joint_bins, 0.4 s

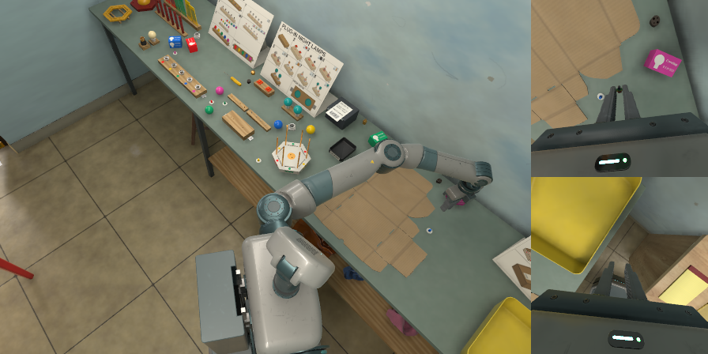R joints 87 52 -74 88 -93 103 65, 649 -399 183, 0 0 -100, -50 -86 0, 25. L joints 95 23 -109 46 105 -80 123, 806 282 93, 1 1 -100, 98 20 1, 15. Torso joints 641. Base. Camera -40 -214 1364, 10 51 -85, 99 -17 1

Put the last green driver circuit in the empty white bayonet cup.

128 128 128 128 128 128 128 50 141 168 124 174 123 128 133 0 128 128 128 128
